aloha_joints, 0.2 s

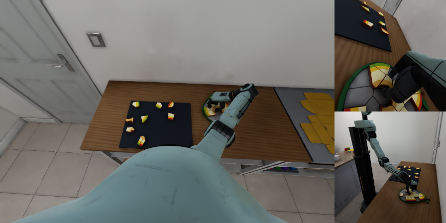R joints 37 46 47 37 -97 -94, 649 -286 878, 0 0 -100, 49 87 0, 19, tips 20 29 148, 20 80 150, 8 54 76, -13 51 68. Torso joints 665. Base. Camera 100 5 1632, 55 4 -83, 7 -100 0
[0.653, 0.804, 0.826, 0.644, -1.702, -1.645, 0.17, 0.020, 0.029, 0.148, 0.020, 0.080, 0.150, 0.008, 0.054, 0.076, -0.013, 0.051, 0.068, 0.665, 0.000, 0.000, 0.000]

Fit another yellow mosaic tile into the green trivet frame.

[0.653, 0.804, 0.828, 0.643, -1.702, -1.644, 0.17, 0.020, 0.028, 0.148, 0.020, 0.080, 0.150, 0.009, 0.053, 0.077, -0.013, 0.051, 0.068, 0.665, 0.000, 0.000, 0.000]
